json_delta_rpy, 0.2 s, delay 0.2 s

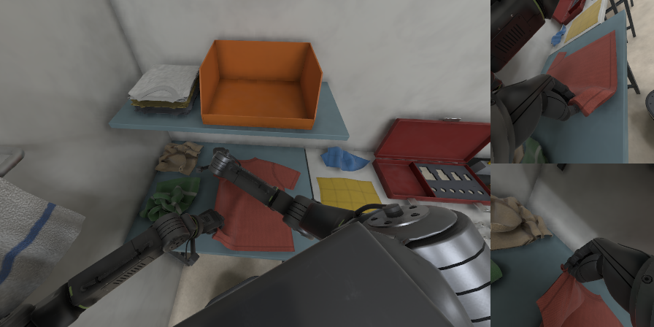R 613 -138 871, 25 0 -97, 92 -32 23, 0, tips 11 44 101, 19 47 106, 3 50 106, -11 41 103, -23 43 92. L 348 -31 856, 7 -2 -100, -22 98 -3, 0, tips 14 -38 103, 18 -50 106, 4 -49 104, -10 -44 102, -23 -46 92. Base. Head -26 52. Camera 122 -33 1475, 56 -27 -78, -43 -90 0

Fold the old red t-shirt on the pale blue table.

{"right": {"position": {"x": 8.1, "y": 14.6, "z": -11.8}, "rotation": {"roll": -1.0, "pitch": 2.8, "yaw": 2.8}}, "left": {"position": {"x": 6.8, "y": 11.3, "z": -9.5}, "rotation": {"roll": -1.7, "pitch": 2.0, "yaw": 2.4}}}
